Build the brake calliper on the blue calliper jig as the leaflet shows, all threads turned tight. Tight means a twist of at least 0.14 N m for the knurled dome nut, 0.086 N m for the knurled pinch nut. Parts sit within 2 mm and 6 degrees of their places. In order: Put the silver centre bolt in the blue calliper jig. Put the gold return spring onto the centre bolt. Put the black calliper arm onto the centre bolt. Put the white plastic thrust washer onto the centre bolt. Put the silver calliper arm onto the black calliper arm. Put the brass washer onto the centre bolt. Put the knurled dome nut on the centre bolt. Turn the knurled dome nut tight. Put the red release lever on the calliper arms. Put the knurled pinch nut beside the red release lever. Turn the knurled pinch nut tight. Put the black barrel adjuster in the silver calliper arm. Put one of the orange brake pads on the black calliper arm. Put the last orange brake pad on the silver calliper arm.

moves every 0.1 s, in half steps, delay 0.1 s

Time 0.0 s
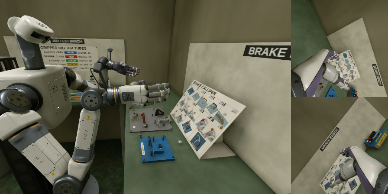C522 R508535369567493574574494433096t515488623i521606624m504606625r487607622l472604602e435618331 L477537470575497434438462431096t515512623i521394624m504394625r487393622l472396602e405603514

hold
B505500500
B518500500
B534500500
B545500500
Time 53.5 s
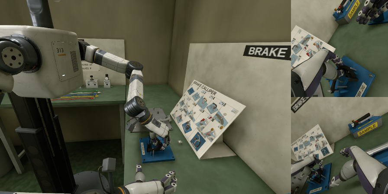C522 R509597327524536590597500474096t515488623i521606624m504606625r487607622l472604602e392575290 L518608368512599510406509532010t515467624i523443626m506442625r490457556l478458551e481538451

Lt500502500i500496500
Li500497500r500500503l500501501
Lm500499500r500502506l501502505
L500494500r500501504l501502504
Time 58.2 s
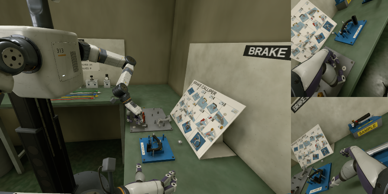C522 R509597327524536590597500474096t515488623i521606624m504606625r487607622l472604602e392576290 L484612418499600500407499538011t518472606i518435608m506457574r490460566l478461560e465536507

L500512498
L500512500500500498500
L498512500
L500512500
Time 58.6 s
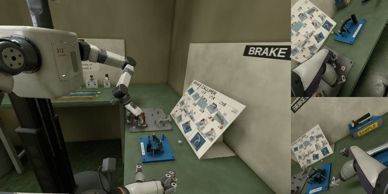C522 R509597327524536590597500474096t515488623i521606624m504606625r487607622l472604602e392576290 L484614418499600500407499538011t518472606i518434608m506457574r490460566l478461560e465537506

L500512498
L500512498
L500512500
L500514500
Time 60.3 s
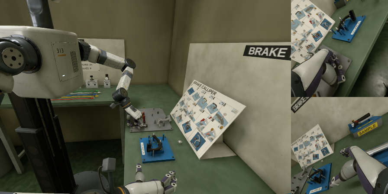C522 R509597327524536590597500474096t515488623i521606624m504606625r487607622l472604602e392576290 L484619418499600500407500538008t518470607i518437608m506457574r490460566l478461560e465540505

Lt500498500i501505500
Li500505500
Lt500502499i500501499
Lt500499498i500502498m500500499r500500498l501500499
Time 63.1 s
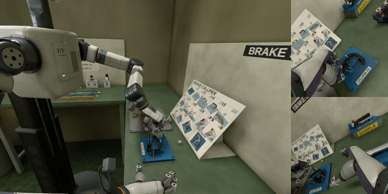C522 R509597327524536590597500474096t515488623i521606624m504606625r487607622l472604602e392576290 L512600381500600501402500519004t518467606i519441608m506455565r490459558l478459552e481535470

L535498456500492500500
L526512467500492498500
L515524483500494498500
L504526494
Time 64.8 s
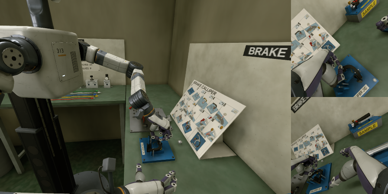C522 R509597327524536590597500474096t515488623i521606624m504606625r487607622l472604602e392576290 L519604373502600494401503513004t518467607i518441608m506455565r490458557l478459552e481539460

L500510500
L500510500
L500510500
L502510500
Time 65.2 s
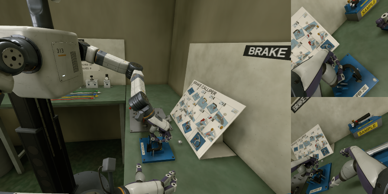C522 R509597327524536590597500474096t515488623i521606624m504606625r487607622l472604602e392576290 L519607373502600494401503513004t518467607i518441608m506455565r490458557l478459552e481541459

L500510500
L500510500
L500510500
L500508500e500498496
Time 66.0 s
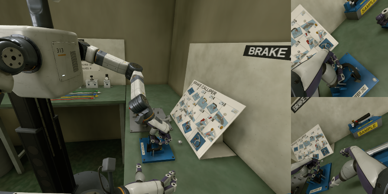C522 R509597327524536590597500474096t515488623i521606624m504606625r487607622l472604602e392576290 L519609373502600494401503513004t518467606i518441608m506455565r490458557l478459552e480541459

Li500501500
Lt500501500i500499500
Lt500504501i500497500
Li500496500
hold
Lt500501500i499498500m500500502r500501501l500500501
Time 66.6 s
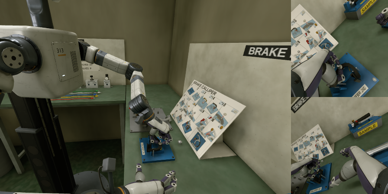C522 R509597327524536590597500474096t515488623i521606624m504606625r487607622l472604602e392576290 L519610373502600494401503513009t518470607i518438608m506455565r490458557l478459552e480541459

L500486500m500501505r500500502l500501504
L500472500t500499499m500501507r500501506l500501503
L502458500r500501505l500500503
L500454500m500500504r500500504l501501503
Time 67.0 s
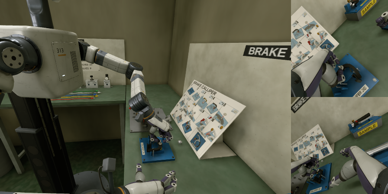C522 R509597327524536590597500474096t515488623i521606624m504606625r487607622l472604602e392576290 L519606373502600494401503513009t518470606i518436608m506457570r490459561l478460555e481540459

L500466500r500500502
Lm500500502r500500502l501501503
hold
Lr500500502
Lr500501501
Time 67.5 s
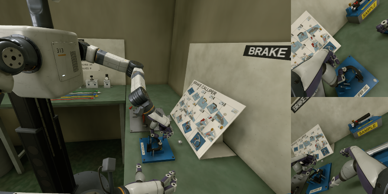C522 R509597327524536590597500474096t515488623i521606624m504606625r487607622l472604602e392576290 L519601373502600494401503513008t518470606i518436608m506457574r490459565l479461559e482538460

Lt500501501i500499502
Lt500507509i498491510
Lt501520517i497475517
Lt500533516i498466513
Lt500531508i500473505
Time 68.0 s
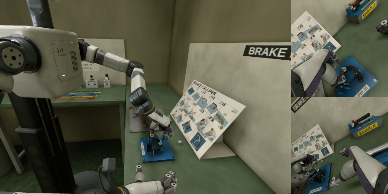C522 R509597327524536590597500474096t515488623i521606624m504606625r487607622l472604602e392576290 L519601373502600494401503513022t518478616i515425620m506457574r490460566l479461559e482538460

Lt498523501
Lt497511498i501493498
Li500496499
hold
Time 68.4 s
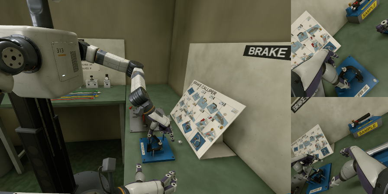C522 R509597327524536590597500474096t515488623i521606624m504606625r487607622l472604602e392576290 L519601373502600494401503513068t517510623i515397624m506457574r490460566l479461559e482538460

hold
hold
L502492504502506500500t500486502i500507502
L503484510502514500500t500482502i500512502
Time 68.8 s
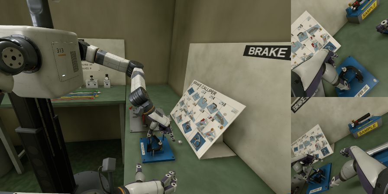C522 R509597327524536590597500474096t515488623i521606624m504606625r487607622l472604602e392576290 L519601373502600494401503513071t515511623i515394624m506457574r490460566l479461559e482538460

L505484520502522500500i500512501e506476534
L504490530502528500500t500489500i500512500e503476546
L506496538502534502500t500489500i500511500e501476556
L508498543502538502500t500487500i500512500
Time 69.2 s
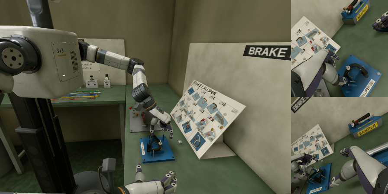C522 R509597327524536590597500474096t515488623i521606624m504606625r487607622l472604602e392576290 L520598377502600496404503529044t515492625i515411626m506457574r490460566l479461559e482534466

L509500547504542502500t500489500i500511500
L507500547504542500500t500491500i500511500
L507500547504542500500t500491500i500512500
L509500547502540502500t500491500i500513500
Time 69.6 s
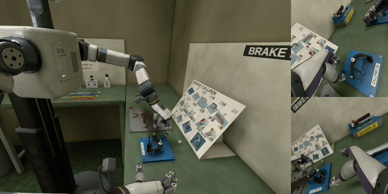C522 R509597327524536590597500474096t515488623i521606624m504606625r487607622l472604602e392576290 L521598386500600498416501554023t515479625i515425626m506457574r490460566l479461559e481530478

L509500549502542502500t500498499i500504499
L509502549504542502500t501493498i501508498m500500498r500499498l500500498e494464536
L507500547504542502500t500499499i500503499m500500501r500499500l501500500
L507500545504542502500t500494499i500506499m500500499r500500499l500500499
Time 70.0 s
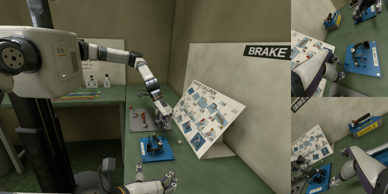C522 R509597327524536590597500474096t515488623i521606624m504606625r487607622l472604602e392576290 L523599395499600500432499574013t515473624i516434625m506457574r490460565l479461559e480524487

L507500547504542500500t500495499i500505499m500500497r500500497l500500498
L507500547504542500500r500500497l501500497
L509500547502542502500t499502501i499497501m500500502r500500502l500500502
L507502547502542502500t500501501i500498501m500500503r500500503l500500502
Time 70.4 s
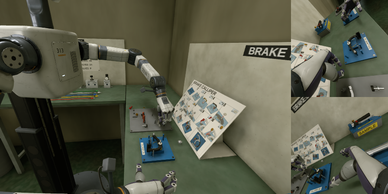C522 R509597327524536590597500474096t515488623i521606624m504606625r487607622l472604602e392576290 L524598404499600504456496590003t516467623i516441624m507457571r490460563l479461557e478521492

L507502547504542502500t499504501i499495501m500500503r500500503l500500503
L505502546504544500500t500498500i500502500r500500501l501500500
L507500545504542500500t500501501i500499501l501500501
L507502547504542500500
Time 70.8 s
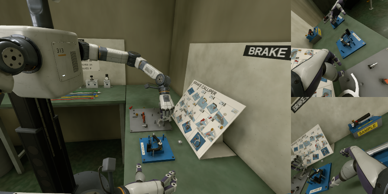C522 R509597327524536590597500474096t515488623i521606624m504606625r487607622l472604602e392576290 L526599415499600506488494599006t515469624i515438625m507457574r490460566l479461559e476525495

L507500547504542502500
L507504547504542502500t500501500e505504490
L508504541504540500500
L508504539504538500500
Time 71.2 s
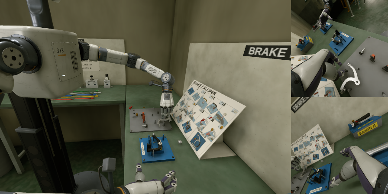C522 R509597327524536590597500474096t515488623i521606624m504606625r487607622l472604602e392576290 L527599424501600508516492598008t515470625i516437626m507457574r490460566l479461560e475527495

L504508534504532502500
L504510528504528502500
L503516520504524500500
L503520516502520500500
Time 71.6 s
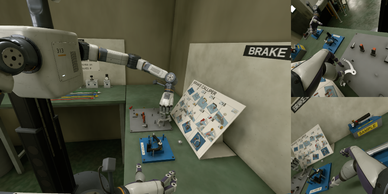C522 R509597327524536590597500474096t515488623i521606624m504606625r487607622l472604602e392576290 L528601430502599510537490592008t515470625i516437626m507457574r490460566l479461560e476528492

L501526510502514500500
L500526504502510500500
L500518500
L500506500500502500500
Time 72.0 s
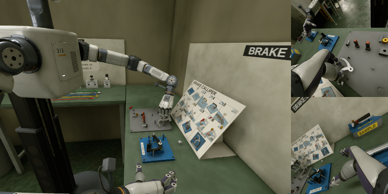C522 R509597327524536590597500474096t515488623i521606624m504606625r487607622l472604602e392576290 L529605432503599511546489588008t515470625i516437626m507457574r490460566l479461560e477531489

hold
hold
hold
L502512500500502500500
L502522500
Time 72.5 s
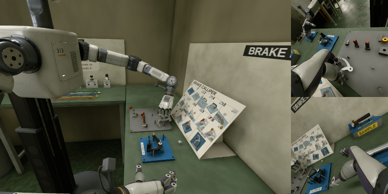C522 R509597327524536590597500474096t515488623i521606624m504606625r487607622l472604602e392576290 L529606432503599511546489588008t515470625i516437626m507457574r490460566l479461560e477531489

L502530500
L502526502
L500522502
L500518500
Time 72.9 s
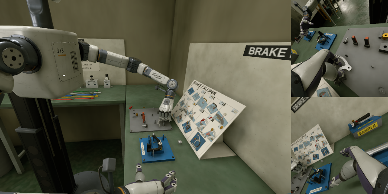C522 R509597327524536590597500474096t515488623i521606624m504606625r487607622l472604602e392576290 L529611433503599511547489588008t515470625i516437626m507457574r490460566l479461560e477534487

hold
hold
hold
Lt500494500i500506500
hold
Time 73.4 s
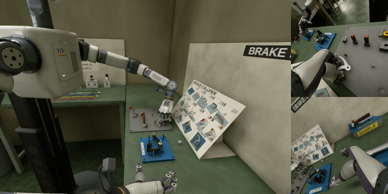C522 R509597327524536590597500474096t515488623i521606624m504606625r487607622l472604602e392576290 L529613432503599511547489588008t515470625i516437626m507457574r490460566l479461560e477535486

Lt500494500i500506500
Lt500495500i501506500
Lt500498499i500504499
Lt500494498i501507497m500500499r500500499l500500499
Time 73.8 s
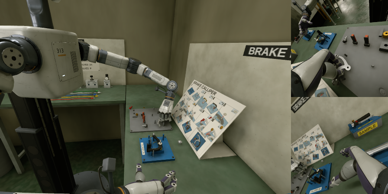C522 R509597327524536590597500474096t515488623i521606624m504606625r487607622l472604602e392576290 L529613432503599511547489588001t515465625i516442626m507457574r490460566l479461560e477535486

Lt501489496i502511495m500500497r500500497l500500497
Lt501488496
Lt502488496i502511496m500500497r500500497l501500497
Lm500500497r500500497l501499497
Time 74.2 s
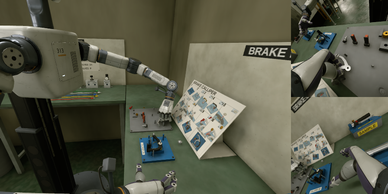C522 R509597327524536590597500474096t515488623i521606624m504606625r487607622l472604602e392576290 L529613433503599511547489588000t515464624i516444625m507457572r490460564l479461557e477535486

Lm500500497
Lm500500497r500500497l500500498
Lm500500497r500500497l500500498
L500496500e502492502
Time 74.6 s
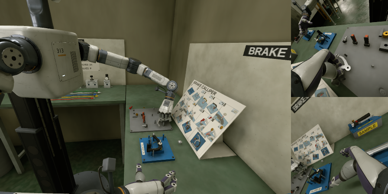C522 R509597327524536590597500474096t515488623i521606624m504606625r487607622l472604602e392576290 L529613433503599511547489588000t515464624i516443625m507456568r490460561l479460555e477535486

L500480500498498500500m500500497r500499498l500499498e501484510
L500464500498494500500e499478520
L498460496496484502500e494480526
L497466488496474502500m500499498r499499499l500499499
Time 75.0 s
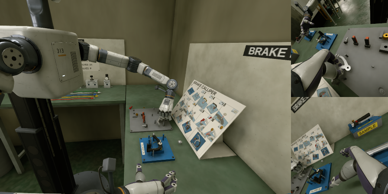C522 R509597327524536590597500474096t515488623i521606624m504606625r487607622l472604602e392576290 L529609432503599510545489589000t515464624i516443625m507456565r490459558l479459552e477533488

L495476482494466502500
L495482478492464502500
L493488478492462504500r500499499
L493490476492460504500
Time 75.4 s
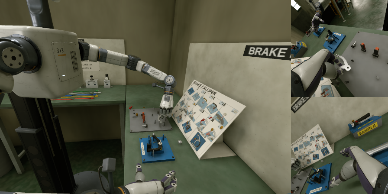C522 R509597327524536590597500474096t515488623i521606624m504606625r487607622l472604602e392576290 L528604429500600507526493596000t515464624i516443625m507455563r490458557l478458551e475531493

L493492476492460504500
L493492476492460502500e488492525
L493492476492460502500e491486523
L494492474492460502500
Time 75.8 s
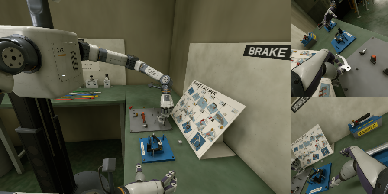C522 R509597327524536590597500474096t515488623i521606624m504606625r487607622l472604602e392576290 L527602424497600501499499600000t515464624i516443625m507455563r490458556l478458551e473530498

L492494473494460502500
L492494473494460502500
L493494476492462502500
L493494476492460504500
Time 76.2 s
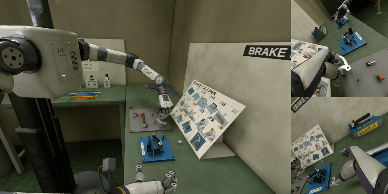C522 R509597327524536590597500474096t515488623i521606624m504606625r487607622l472604602e392576290 L525601419496600496472503596000t515464624i516443625m507455563r490458556l478458551e471527502

L493494476492460504500e508466498
L492494473494460502500e510462495
L492494473494460502500
L490494473492460504500
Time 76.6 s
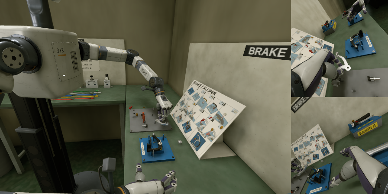C522 R509597327524536590597500474096t515488623i521606624m504606625r487607622l472604602e392576290 L524600413497599489447507584000t515464624i516443625m507455563r490458556l478458551e472522502

L491494475492460504500
L491494475492460502500
L494492474492458502500
L494494474492458502500
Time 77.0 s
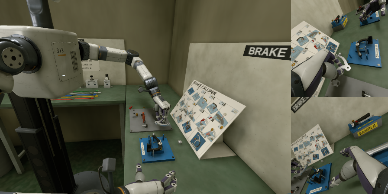C522 R509597327524536590597500474096t515488623i521606624m504606625r487607622l472604602e392576290 L522599408498599484426510567000t515464624i516443625m507455563r490458556l478458551e472525502

L494494474492460502500
L494494474494460502500
L494494474494460502500
L492494473492460502500e506532470
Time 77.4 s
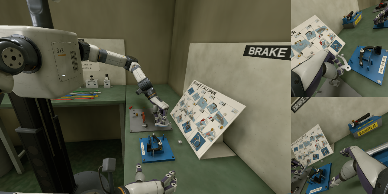C522 R509597327524536590597500474096t515488623i521606624m504606625r487607622l472604602e392576290 L521597403502598479410512543000t515464624i516443625m507455563r490458556l478458551e470535500

L491494475492460502500
L492494473492460504500
L492496471494460504500
L492494473494460502500
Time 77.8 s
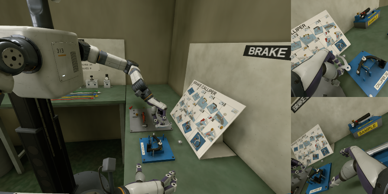C522 R509597327524536590597500474096t515488623i521606624m504606625r487607622l472604602e392576290 L520596398507597475403512519000t515464624i516443625m507455563r490458556l478458551e471541494

L490494473494462502500
L492494473494462502500e509522448
L492494471494460504500e509522444
L492494471494460502500e508522440
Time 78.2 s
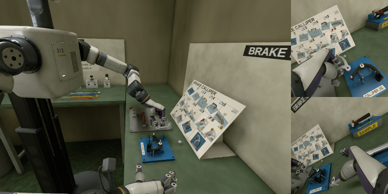C522 R509597327524536590597500474096t515488623i521606624m504606625r487607622l472604602e392576290 L518595392513595473401510489000t515464624i516443625m507455563r490458556l478458551e473547485

L490496473494460504500e506524440
L492496473494460502500e504520438
L492496473494460502500e502520436
L492498471494462502500e498520436
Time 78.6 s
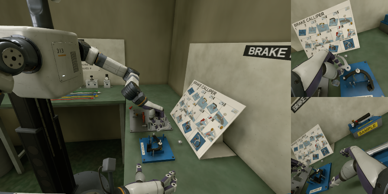C522 R509597327524536590597500474096t515488623i521606624m504606625r487607622l472604602e392576290 L517594387519594472408507461000t515464624i516443625m507455563r490458556l478458551e474552473

L491500475494464502500e496518440
L493500478494464502500e493516444
L493504482494468502500e493514449
L495506482494472502500
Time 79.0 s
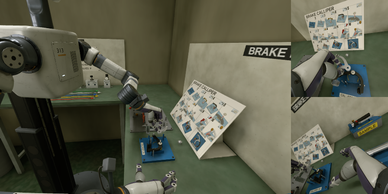C522 R509597327524536590597500474096t515488623i521606624m504606625r487607622l472604602e392576290 L515594382525593474421504439000t515464624i516443625m507455563r490458556l478458551e473555461

L497510486496478502500
L497516490498482502500
L496522494498484502500t503489496r500499499
L498522496498488500500
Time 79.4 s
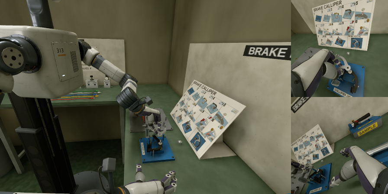C522 R509597327524536590597500474096t515488623i521606624m504606625r487607622l472604602e392576290 L515596379528593475432501426000t515464624i516443625m507455563r490458556l478458551e471558453

L500516500
hold
hold
hold
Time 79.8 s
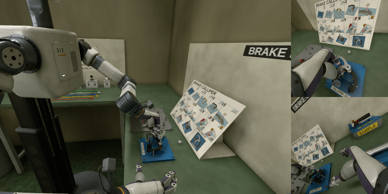C522 R509597327524536590597500474096t515488623i521606624m504606625r487607622l472604602e392576290 L515599378529593476436500423000t516464624i516443625m507455563r490457556l478458551e470560451

L500500498502500502500
L502502496506500502500
L504504496508500502500
L502506498508500500500
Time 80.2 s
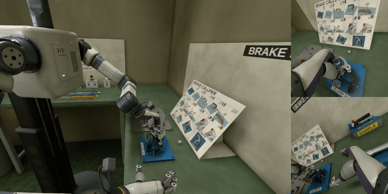C522 R509597327524536590597500474096t515488623i521606624m504606625r487607622l472604602e392576290 L515599378528593478436501423000t516464624i516443625m507455563r490457556l478458551e470559450

L502504498506500500500
L500502500506500500500
L500500500
hold
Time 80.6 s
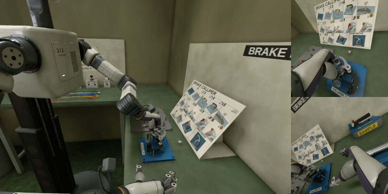C522 R509597327524536590597500474096t515488623i521606624m504606625r487607622l472604602e392576290 L515600378528594482436504423000t516464624i516443625m507455563r490457556l478458551e470559448

Lt500489497
hold
hold
L500500500
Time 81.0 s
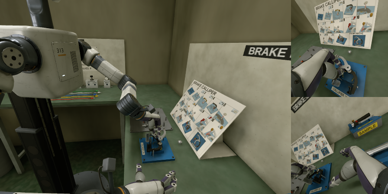C522 R509597327524536590597500474096t515488623i521606624m504606625r487607622l472604602e392576290 L515600378528594483436505423000t516464624i516443625m507455563r490457556l478458551e470559448

L500502500500500502500
L502504500
L500508500
L500510500
